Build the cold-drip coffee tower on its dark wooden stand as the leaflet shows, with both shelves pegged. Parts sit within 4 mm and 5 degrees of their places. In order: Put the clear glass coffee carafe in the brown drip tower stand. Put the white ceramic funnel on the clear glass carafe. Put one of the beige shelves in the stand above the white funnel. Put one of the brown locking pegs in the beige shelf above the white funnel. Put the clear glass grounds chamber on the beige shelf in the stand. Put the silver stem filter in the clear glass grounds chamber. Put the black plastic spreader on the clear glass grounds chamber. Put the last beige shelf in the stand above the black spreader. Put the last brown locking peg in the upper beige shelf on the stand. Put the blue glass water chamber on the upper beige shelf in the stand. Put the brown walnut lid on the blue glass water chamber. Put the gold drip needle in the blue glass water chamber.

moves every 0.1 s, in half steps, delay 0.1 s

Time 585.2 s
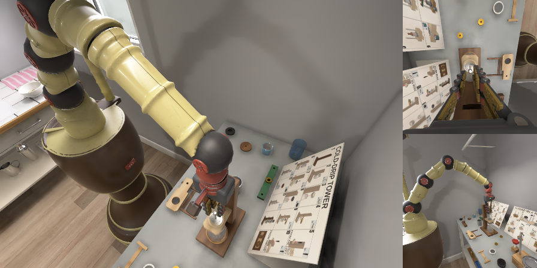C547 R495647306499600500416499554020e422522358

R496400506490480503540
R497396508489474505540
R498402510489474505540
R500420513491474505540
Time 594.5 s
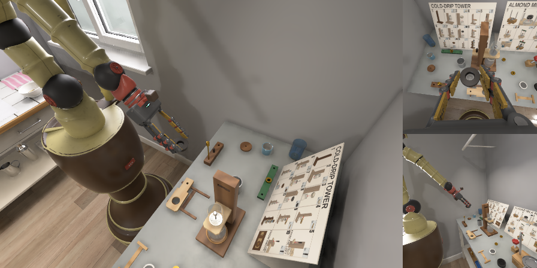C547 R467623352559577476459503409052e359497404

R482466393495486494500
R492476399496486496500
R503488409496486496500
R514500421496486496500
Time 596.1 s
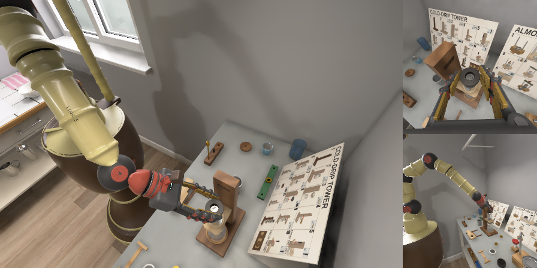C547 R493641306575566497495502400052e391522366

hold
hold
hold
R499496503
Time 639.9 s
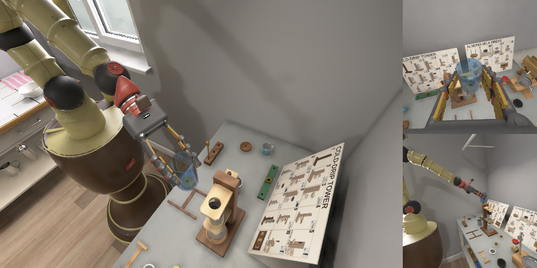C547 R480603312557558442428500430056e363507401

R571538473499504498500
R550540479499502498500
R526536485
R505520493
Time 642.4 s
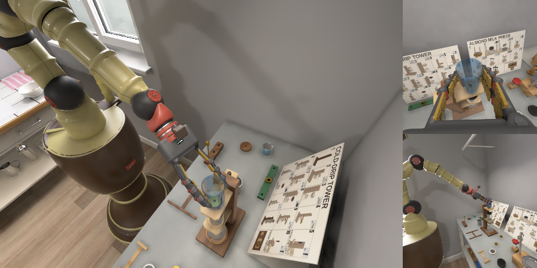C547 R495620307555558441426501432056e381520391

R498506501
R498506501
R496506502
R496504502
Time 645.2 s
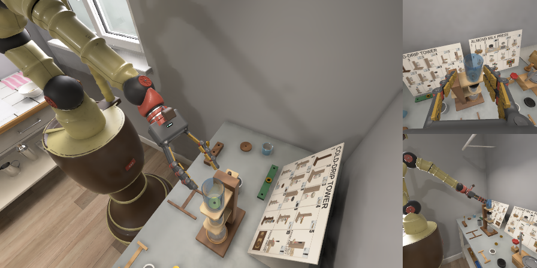C547 R488616318556558440427501432071e372516398

R519542600502494504500
R517542601501494502500
R516540599503494501500
R519544596504494503500
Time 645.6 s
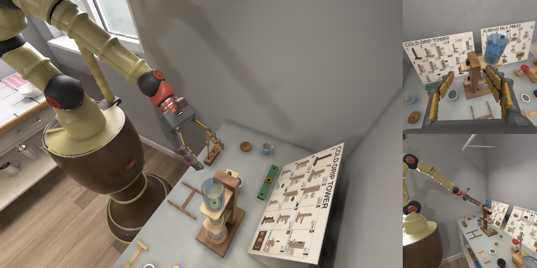C547 R493625341557560444430500429082e374518400

R523546594504494503500
R526550592504492503500
R529552588503492501500
R530554586503494501500
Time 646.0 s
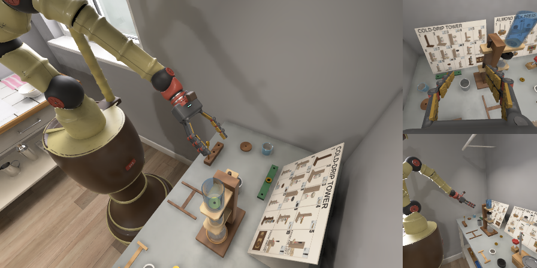C547 R498636361557562447432499426082e381522403

R532558585503494501500
R537558582503492501500
R538562579504492503500
R539562577505492502500
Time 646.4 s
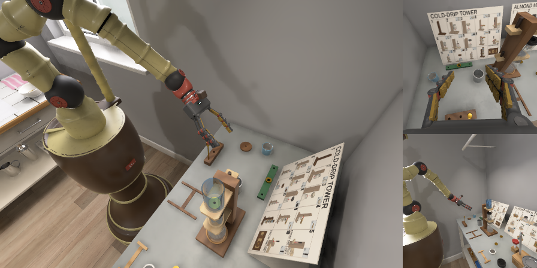C547 R505648379559563449435499424083e393529408

R541564576
R541564573503494501500
R543566572503492501500
R543566572503492501500
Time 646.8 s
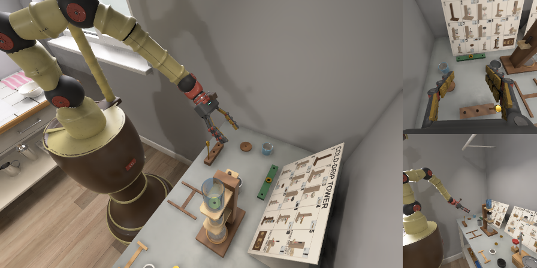C547 R515663395559565453438499422083e406538414

R541566573503492501500
R541564569503492501500
R540562558504494500500
R535558529
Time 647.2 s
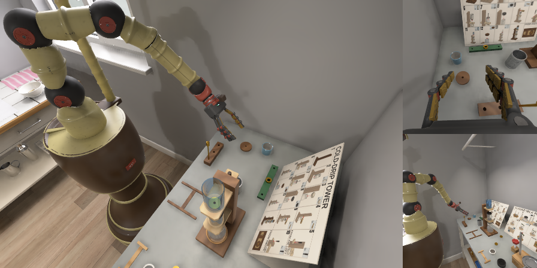C547 R524678411560567456441499419083e419550423

R527552504502496499500
R514530493
R504508494
hold
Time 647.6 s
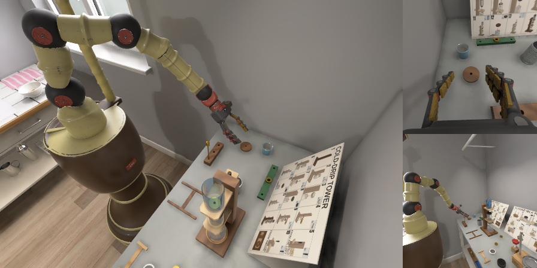C547 R530689415561567457443499418083e426560425

hold
R504514491
R512534483
R516546478
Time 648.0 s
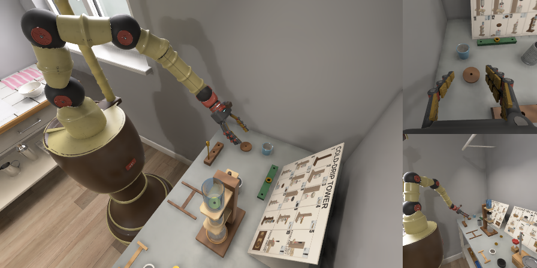C547 R531690414561567458443500418083e426561425

R519544479502500499489
R512534485
R507520492
R503506496
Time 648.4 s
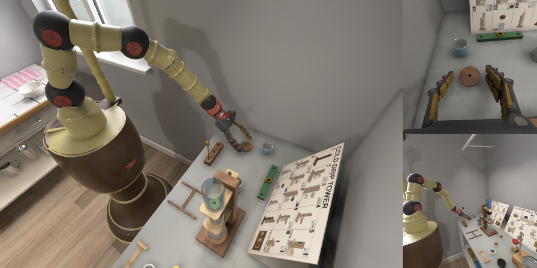C547 R535700410561568458443500418082e431569423

hold
R497496499
R497498499500500500479
R497496499
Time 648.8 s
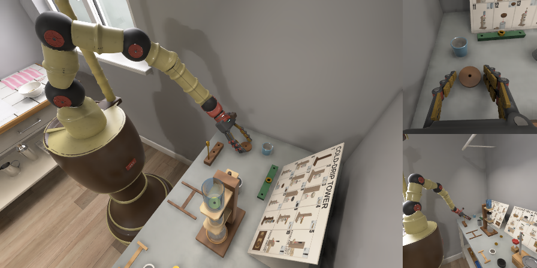C547 R535702410561567458443501418071e432571423

hold
hold
hold
hold
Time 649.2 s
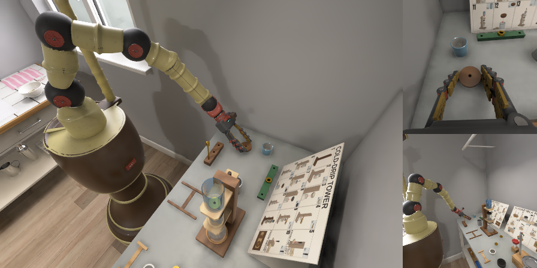C547 R535702410561567458443500418058e432571423

R497498499500498500492
hold
hold
hold
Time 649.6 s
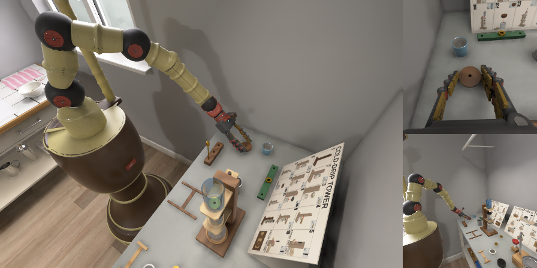C547 R535702410561567459444500417058e432571423

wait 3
R496474497
R492448493
R481426480500502500500
R468420467
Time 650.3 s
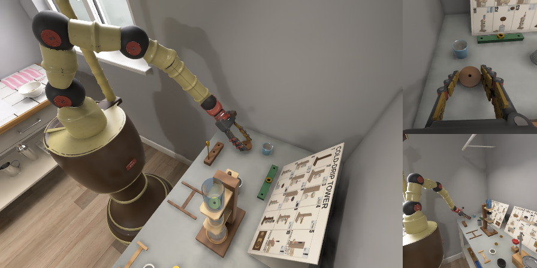C547 R535699410561567459444500417058e430567422

R460412457500504500500
R457406455
R456406453500504500500
R455408451498504501500
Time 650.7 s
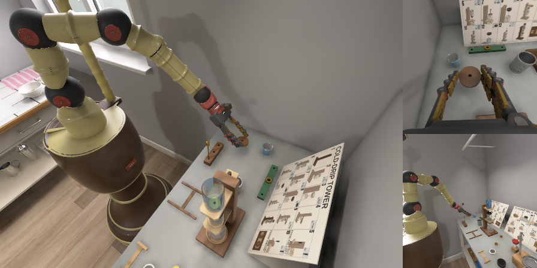C547 R528679401561567458443501418058e420551417

R457406450498506501500
R457406450
R455406451500506500500
R455406451
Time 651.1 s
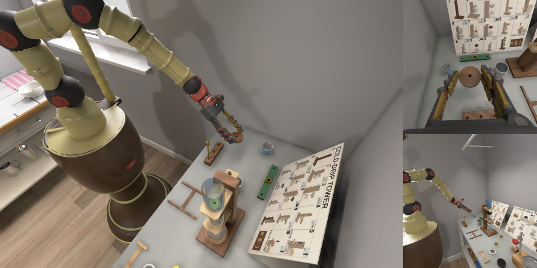C547 R518661391560567457441501419058e407536411

R455406451498504501500
R455406451498504501500
R455406451498506501500
R457406450
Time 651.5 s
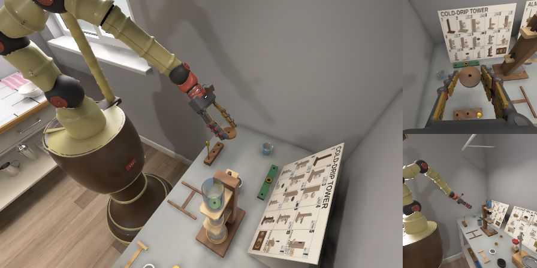C547 R509642381559567456439501420058e392522407

R459412445500506500500
R460416439
R465424435500504500500
R468430429498504501500
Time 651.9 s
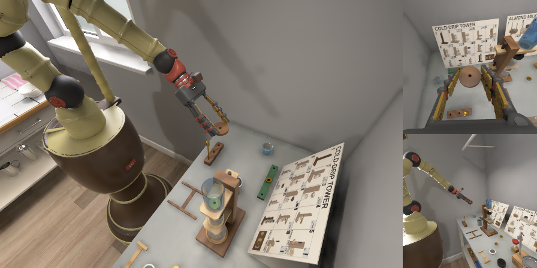C547 R501624370558567454437501422058e378511404

R473438424498504501500
R476444418500504500500
R480452412500506500500
R482460406
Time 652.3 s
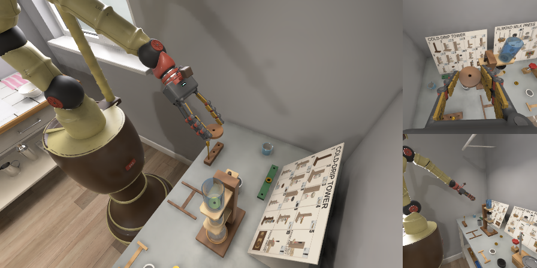C547 R495611355558567453436501423058e370505402

R486468402498504501500
R488472396
R492474394499504498500
R492476394499506498500e525498474
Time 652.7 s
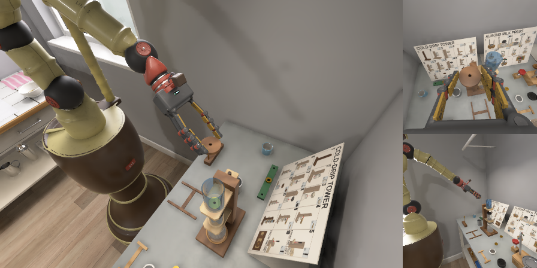C547 R493604334556567452434501425058e372500399

R491478397e526500471
R492484408
R498502434499502498500
R505522462
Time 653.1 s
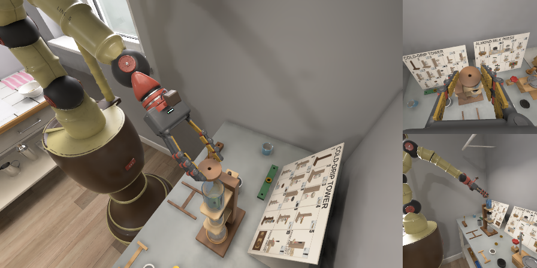C547 R492600312556567451433502426058e377498393

R504516487
R500502500
hold
hold
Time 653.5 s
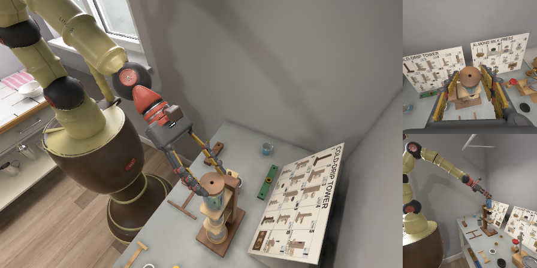C547 R493604307555567450432502427058e380501390

hold
hold
R500498500
hold
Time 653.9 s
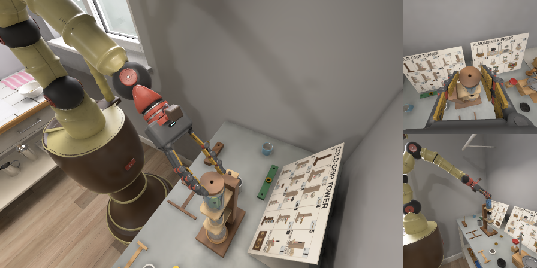C547 R493604307555567450432502427058e380501390

hold
hold
R497500499
R497504499
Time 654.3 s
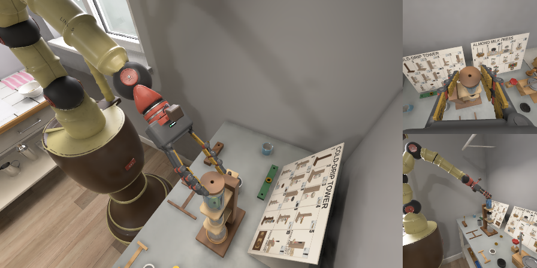C547 R493604308555567450432502427058e380501390

R497506499
R497506499499500498500
R497510499
R497508499
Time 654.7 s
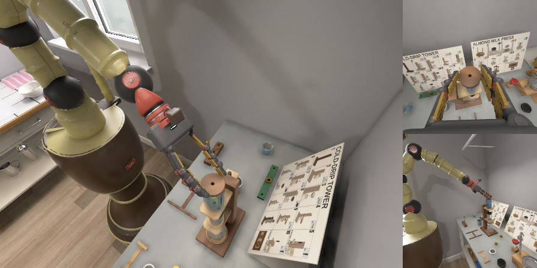C547 R493607307556566450432502427058e380503390

R497506499
R498504501
R496504502
R496502502
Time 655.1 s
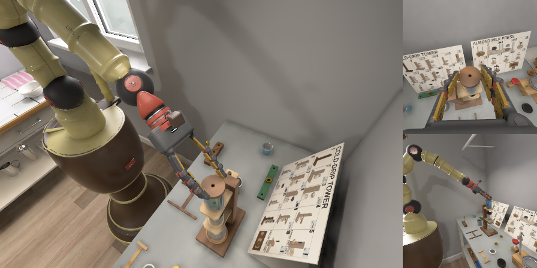C547 R494608307556566450432502427058e381505390

R496502500
R497498499
hold
hold
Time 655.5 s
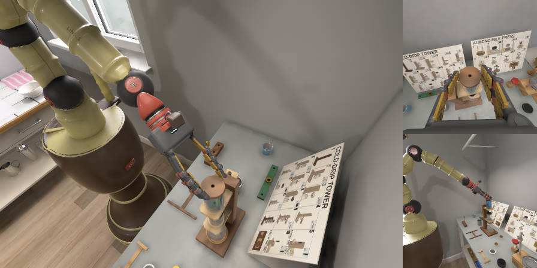C547 R493609307556566450432502427058e381506390

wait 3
R496496500
hold
R496496500
hold
hold
R498496501500500500514
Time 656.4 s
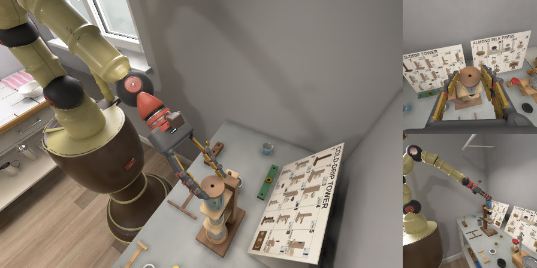C547 R493609307556566450432502427058e380506390

hold
hold
hold
hold
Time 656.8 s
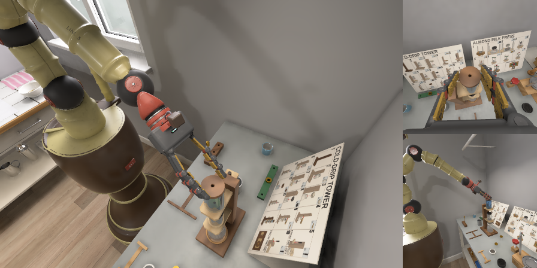C547 R493609308556566450432502427060e381506390

hold
hold
hold
R494494501
R486474512
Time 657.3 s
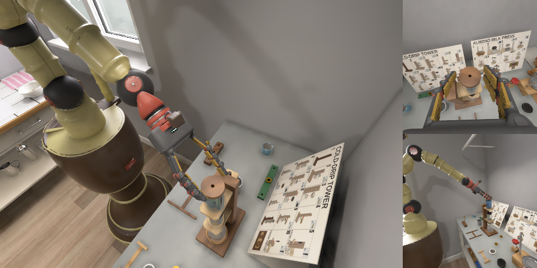C547 R493609308556566450432502427072e380506390

R478456527500500500464
R478462554
R481484577501500502500
R482500594502502504500
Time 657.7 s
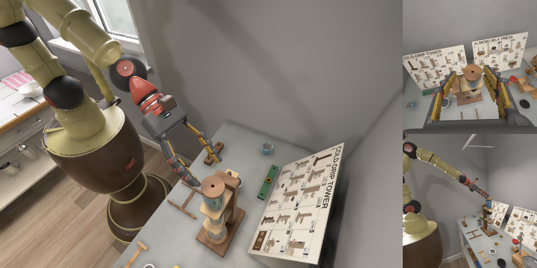C547 R490603316556566450432502427072e375501394

R486504601
R488512600504500503500
R487516594
R487520589502500504500
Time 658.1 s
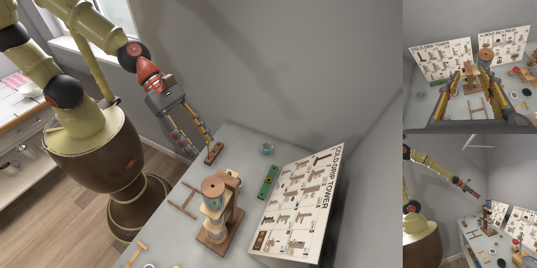C547 R487604337554568450431501428047e366503401

R486528588502500504500
R488538587
R488548587504500503500
R487556585
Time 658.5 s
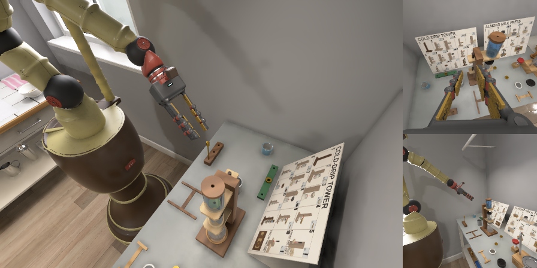C547 R485611355552569449431500428036e362505404

R489564584504500503500
R488572582
R487578581504500503500
R487580576
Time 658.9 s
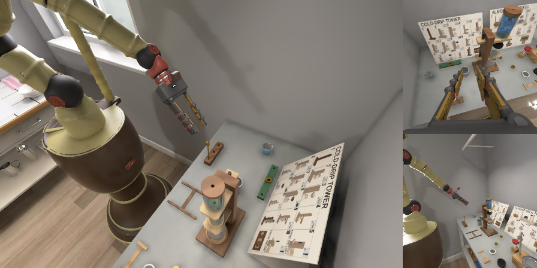C547 R483624371551570450430500428036e365510404

R490576572504498500500
R489576571505498502500
R489574571
R491574563503500501500
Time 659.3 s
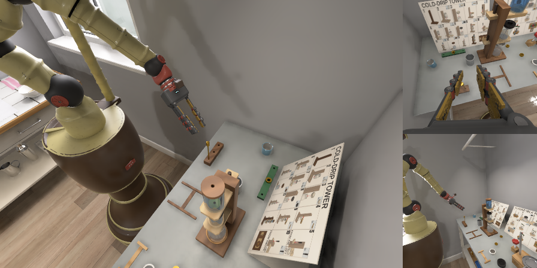C547 R481643389550572451430500429036e374517407

R497570548503500501500
R508560521
R516548496
R510526488
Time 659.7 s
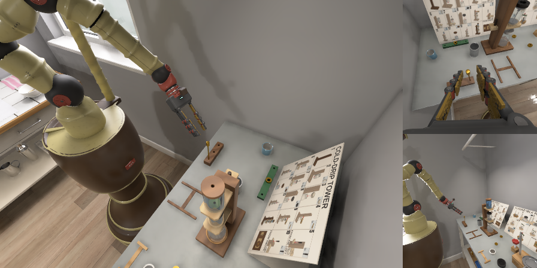C547 R482657397549572451430500429036e384524412

hold
R496494497502500499500
hold
R500498500
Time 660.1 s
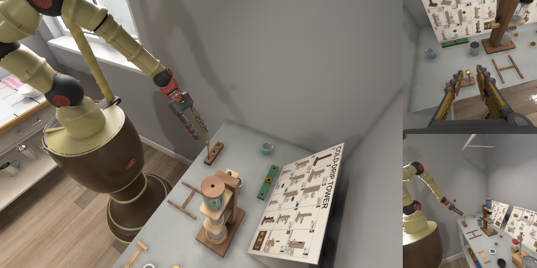C547 R482660396549573452430500429036e386527412

R510510502496500502500
R518524500493500504500
R521536489493500504500
R520534481496498502491
